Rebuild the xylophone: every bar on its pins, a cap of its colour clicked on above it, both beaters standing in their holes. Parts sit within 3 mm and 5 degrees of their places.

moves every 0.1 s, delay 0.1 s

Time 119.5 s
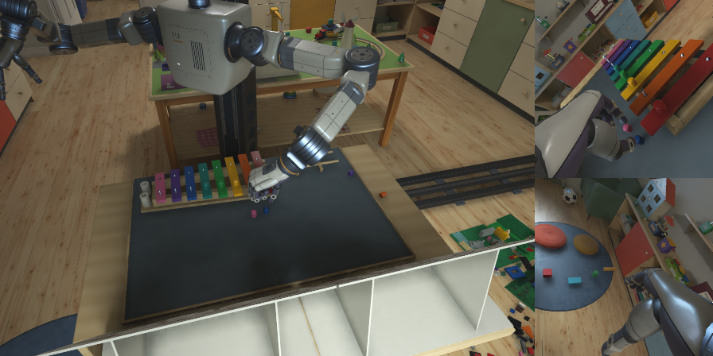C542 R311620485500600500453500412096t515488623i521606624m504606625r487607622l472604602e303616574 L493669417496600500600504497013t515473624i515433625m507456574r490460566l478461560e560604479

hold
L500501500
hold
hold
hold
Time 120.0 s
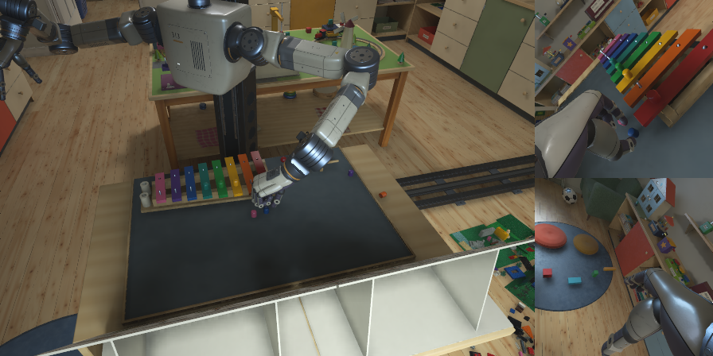C542 R311620485500600500453500412096t515488623i521606624m504606625r487607622l472604602e303616574 L494672416496600500600504498013t515473624i515433625m507456574r490460566l478461560e560604479

L500503499500499500500
L500507499500498500500
L500511499
L500511500t499495500i500504500
L500508500
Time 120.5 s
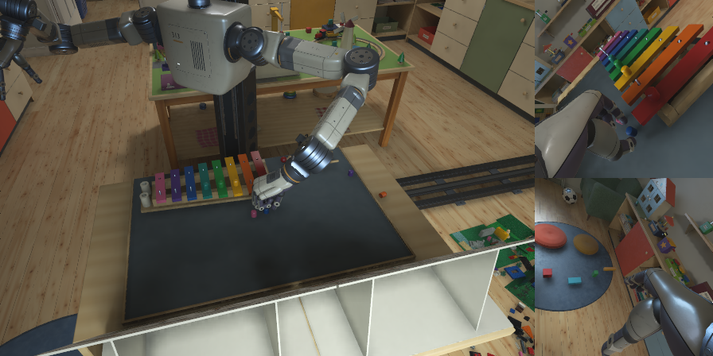C542 R311620485500600500453500412096t515488623i521606624m504606625r487607622l472604602e303616574 L494675416496600500600504499013t515473624i515433625m507456574r490460566l478461560e559604479

L500505500t500495500i500505500
Lt500495500i500505500
Lt500496500i500505500
Lt500495500i500503500
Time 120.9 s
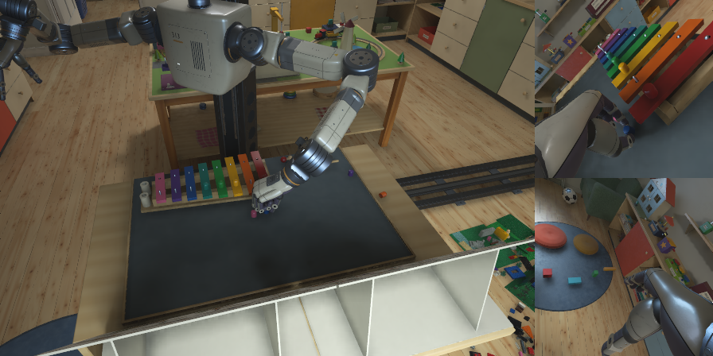C542 R311620485500600500453500412096t515488623i521606624m504606625r487607622l472604602e303616574 L494676416496600500600504499005t515467625i515439626m507456574r490460566l478461560e559605479

L500499500t501495498i501506498l500500499
L499490500t501488496i502512496m500500497r500500497l501500497
L495479501500501500500t502483493i503517493
L484469502500503500500i503516494m500500497r500500497
